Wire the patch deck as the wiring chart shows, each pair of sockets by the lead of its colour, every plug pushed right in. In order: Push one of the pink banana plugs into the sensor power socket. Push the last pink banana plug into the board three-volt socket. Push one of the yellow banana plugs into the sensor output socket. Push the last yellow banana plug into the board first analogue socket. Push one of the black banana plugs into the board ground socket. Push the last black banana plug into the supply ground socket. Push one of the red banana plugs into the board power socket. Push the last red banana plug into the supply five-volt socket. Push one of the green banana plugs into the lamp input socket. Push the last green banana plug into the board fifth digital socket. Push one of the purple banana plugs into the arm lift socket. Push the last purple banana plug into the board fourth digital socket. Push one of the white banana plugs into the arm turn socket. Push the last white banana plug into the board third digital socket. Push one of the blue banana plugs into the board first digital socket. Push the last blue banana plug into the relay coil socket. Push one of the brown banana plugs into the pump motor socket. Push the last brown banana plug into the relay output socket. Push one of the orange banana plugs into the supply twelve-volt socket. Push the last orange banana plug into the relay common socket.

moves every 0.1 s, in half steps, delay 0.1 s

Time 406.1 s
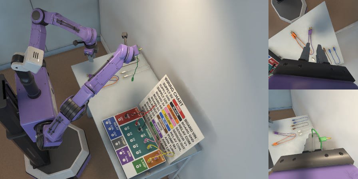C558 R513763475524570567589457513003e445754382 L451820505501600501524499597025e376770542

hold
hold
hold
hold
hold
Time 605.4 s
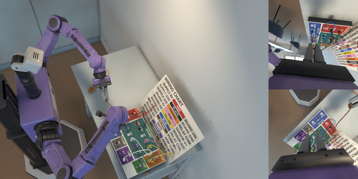C558 R491801384493598521517481597023e445782314 L477816429522571433595500532010e405765523

R463464613534582544500
R462482615532580549500
R461492618532578554500
R462496615529576557500
R463500613527572558500
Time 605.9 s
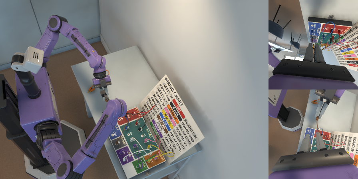C558 R484794406483586547571477567023e446778318 L477816429522571433595500532010e405765523

R468512601525564557500e507506501
R475532583520550548500e509516496
R483550559514534535500e511524490
R491554533509520520500
R494544516
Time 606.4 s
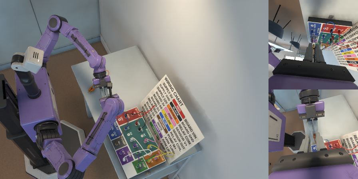C558 R478798423478572565594498534023e447779318 L477816429522571433595500532010e405765523

hold
hold
R500504500
hold
hold
hold
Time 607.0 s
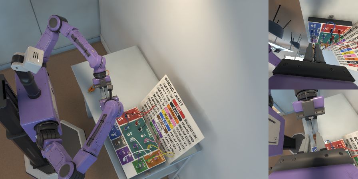C558 R478803424478571567595500531023e447781317 L477816429522571433595500532010e405765524

R501510502
R501522502
R502540504501500502500
R501550506
R500548509
R499536512
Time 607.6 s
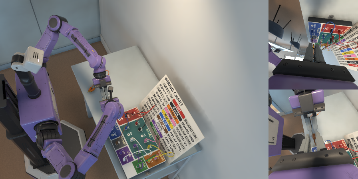C558 R478808425478571567595500531023e448782316 L477816429522571433595500532010e405765524

hold
R498508505500500500478
hold
hold
hold
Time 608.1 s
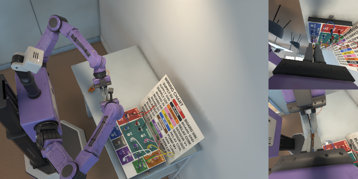C558 R478812426478570567595500531011e449783317 L477816429522571433595500532010e405765524

L500500500500500500514
L500500500500500500508
hold
hold
L499498503
R501494493499498498500 L496496511
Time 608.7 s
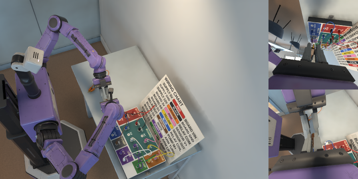C558 R478812426478570567595500531011e449783317 L477816429522571433595500532018e405765523

R506488484500496496500 L492490521
R510480469504484485500 L485486538501494506500
R514478454507472472500 L477482555502488514500
R516484440509452454500 L471486560505472529500
R517494428507436439500 L467492557506458541500
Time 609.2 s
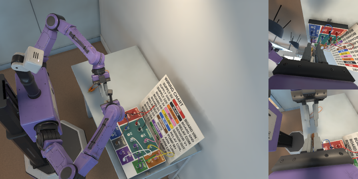C558 R480809420478571567590488543011e447786314 L474813437522573435593506537018e399764527

R518508421491420429500e498518490 L467498553508442554500
R522522415470416428500e504500503 L467502551510432559500
R524544409445424435500 L465504552511426561500
R524566407426438446500 L463506553513424560500e457464469
R523588412421460460500 L461512554514420558500e469480486
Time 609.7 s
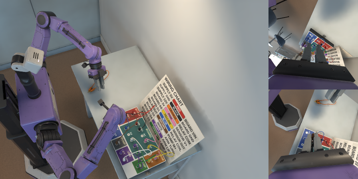C558 R483813405483588545549468581011e447788313 L468813446518583447565530569018e390757523

R522604419424478470500 L463522553515418555500e480494500
R517614439441492479500 L466536554517416550500e486500507
R512614459461498487500 L465548552518414547500e494504510
R506602480480500494500 L463558553520414542500e496506511
R500584491 L463562553521412539500e499506512
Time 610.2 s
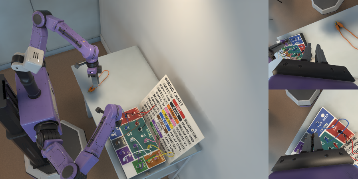C558 R487834392496600503534498594011e449785316 L461819456512593464505535593018e386755522

R499556498 L463564553521410534500e501508511
R497534499 L463566553522410532500e502508510
L463566553523408529500e504508509
L464564555523408525500e507510510
L467564551523412520500e511508508
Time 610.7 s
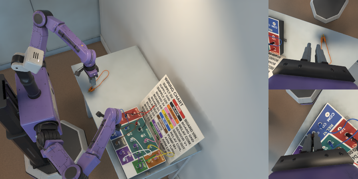C558 R487843391496600501534500594011e451788315 L453833468505599486438514577018e386757525

L469562546523420516500e507498497
L475554536519436511500e506490484
L482544526514454507500e505488478
L489528514508474503500e503490483
L494516507505488502500e503496492
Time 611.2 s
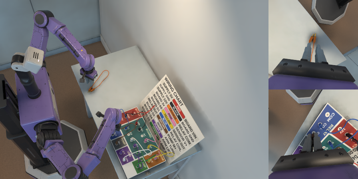C558 R487843391496600501534500594011e451788315 L448843475500600499411501547018e387756524

Le503498496
hold
hold
hold
R503504501
R505508502
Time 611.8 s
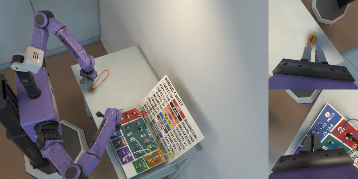C558 R487843391496600501534500594011e451788315 L448844475500600500410500544018e387756523

R507512501
R504514500
R502514499
R500514500
R500514500
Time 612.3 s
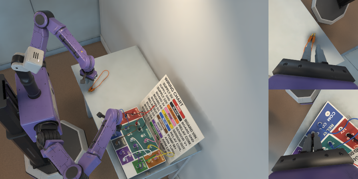C558 R487846391496600501534500594011e451789316 L448844475500600500410500544018e388756523

R500516500
R500518500
R500520500
R500520500
R500522500500500500500
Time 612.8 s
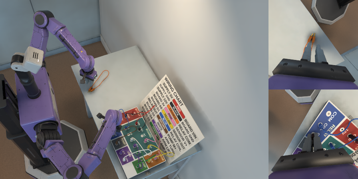C558 R487848391497600501534500594011e452789316 L448844475500600500410500544018e388756523

R500524500
R500520500
hold
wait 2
R498512501500500500500
R496506502
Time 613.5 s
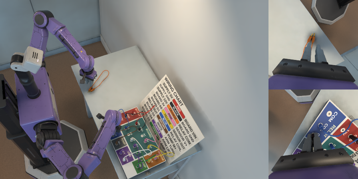C558 R487849391498600501534500594011e452790316 L448844475500600500410500544018e388756523

R494504501
hold
hold
hold
L502500510500500500497
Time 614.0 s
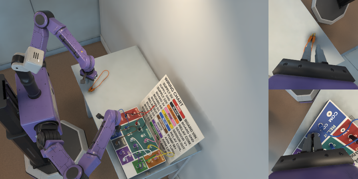C558 R487849391499600501534500594011e451790315 L448844475500600500410500544018e387756523

L508504521
L514516533500502500500
L516530539
L514554529
L509570518e534520511
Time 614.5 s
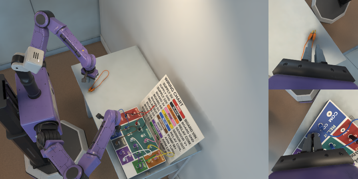C558 R487849391499600501534500594011e451790315 L450846479500600500410500544015e388757525

L503576507
L499568503
L498548501
hold
L500510500
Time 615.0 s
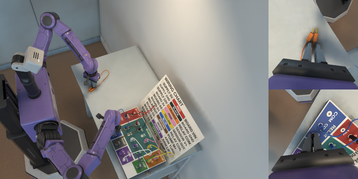C558 R487849391499600501534500594011e451790315 L451859482499600500411499545015e395760525

hold
hold
hold
L498500501500500500485
hold
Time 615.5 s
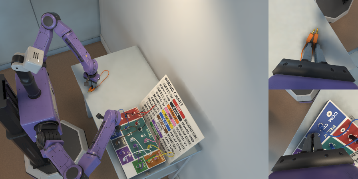C558 R487849391499600501534500594011e451790315 L451861482500600500410500545014e395761525

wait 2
L498500501
L494500505
L488498512
L481498520
L480498523
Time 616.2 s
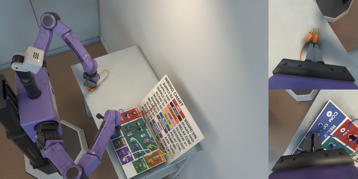C558 R487849391499600501534500594011e451790315 L450861483500600500410500545004e393761526

L483500519e478506519
L488500512
hold
L496500502500500500518
hold
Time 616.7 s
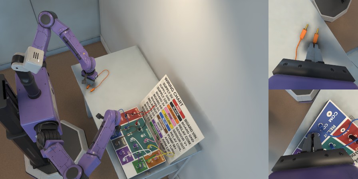C558 R487849391499600501534500594011e451790315 L447861486500600500410500545004e390761529

hold
hold
L498498496
L494498487
L487498473
L476500454
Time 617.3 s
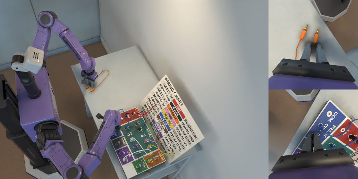C558 R487849391499600501534500594011e451790315 L447861485500600500410500545022e390761529

L472500445
L471500447
L479500459
L486500476
hold
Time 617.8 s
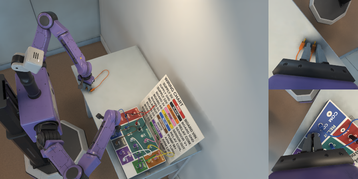C558 R487849391499600501534500594011e451790315 L442861476500600500410500545022e392758523

hold
hold
L500500500500500500478
hold
hold
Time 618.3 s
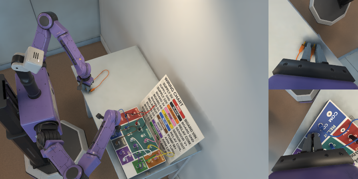C558 R487849391499600501534500594011e451790315 L442861475500600500410500545010e392757522

hold
L498498501
L498492501e495504509
L498482501
L500470500
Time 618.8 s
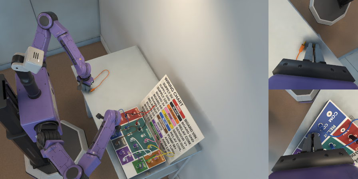C558 R487849391499600501534500594011e451790315 L442860475500600500410500545010e392757522

L500464500
L500468500
L500478500
hold
hold
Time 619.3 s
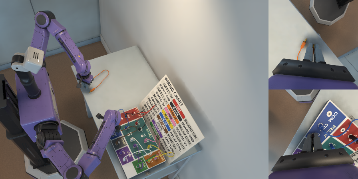C558 R487849391499600501534500594011e451790315 L442854475500600500410500544010e389757523

hold
hold
R500500500500500500500
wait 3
R500500500500500500515 L500484500
R498498501500500500512 L500462500e478500510
R496486502501500502500 L499420498499502498500e467514533
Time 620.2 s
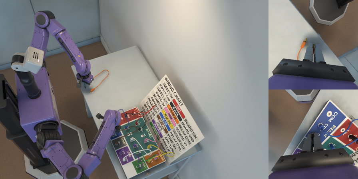C558 R487849391499600501534500594024e451790315 L442853475500600500410500545010e388757523

R496468502 L501382497497508499500e467532556
R496430502 L505348491495520498500e472542562
R498396501 L513334485489536496500e487542552
R498382501 L522346467483558492500e506530532
R498386501 L534372451479574488500e526522517
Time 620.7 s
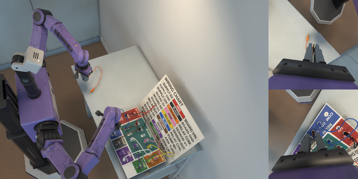C558 R487838391498600501534500594023e450787316 L443828473502600497416503555010e382762532

R500418500 L544414435476586482500e545522507
R500450500 L552452427476590478500e557524504
L554478422476592474500e561526502
L555492419477592469500
R500498500 L555496419477592465500
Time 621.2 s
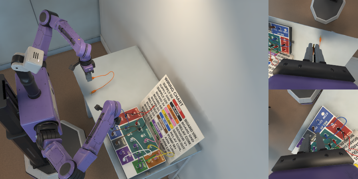C558 R487824392498600501534500594023e448780318 L451814460507598479461522590010e390766534

R501498502501502502500 L556498418478590462500
R498496510506510504500 L555498419480588458500e570548498
R494490520515520508500 L556498418480586454500e571554495
R489482534528538513500 L555496419483584450500e570558494
R485474547541552521500 L555496419482582447500
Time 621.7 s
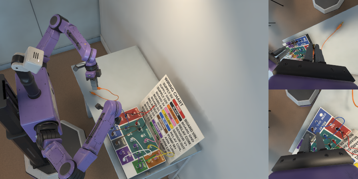C558 R486824393496600505540497592023e448780318 L462813445513591460526536590010e403774533

R482466560547564529500 L555498419484580443500
R480462565550568536500 L555502419485580441500
R479460568552570544500 L555516419486576438500
R481458567550568549500 L552534422488572437500e563582484
R482458564546562551500 L547548431489560443500
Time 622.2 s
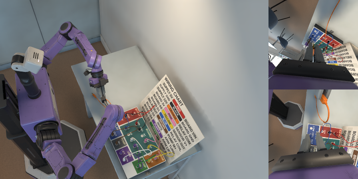C558 R482816406484589544580485558023e445784314 L474815428519578441583519553010e419788530

R485460558542554551500e498532481 L538554444490548451500
R486470546533540542500 L525544464493532466500
R490478531523528531500 L512528479497518479500
L504516489
R495492509
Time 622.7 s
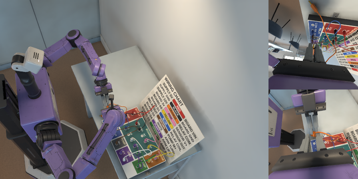C558 R480811415478572565594499533022e445788311 L479822420522571433595501532010e424798528

hold
hold
hold
hold
hold
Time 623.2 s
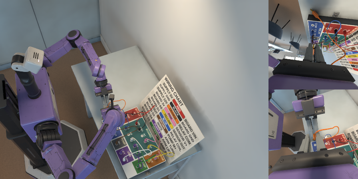C558 R480810415478571567595500531022e445789311 L479823420522571433595500532010e425799528

hold
hold
hold
hold
hold
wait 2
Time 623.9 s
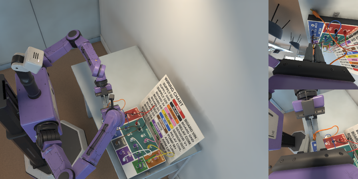C558 R480810415478571567595500531023e445789311 L479823420522571433595500532010e425799528

hold
R503490492
R507480481 L500498500
R512462464 L500494500
R515452453 L499486503
R514454456 L497468512
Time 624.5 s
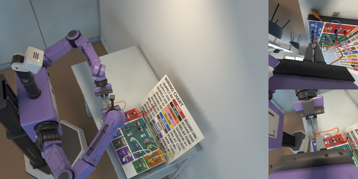C558 R480808413478571567595500531022e444789310 L479822420522571433595500532010e425799528

R510464469 L494446525
R505480482 L489416547e475472518
L485390567e464468528
L481374591e453466536
L477366606e445464539
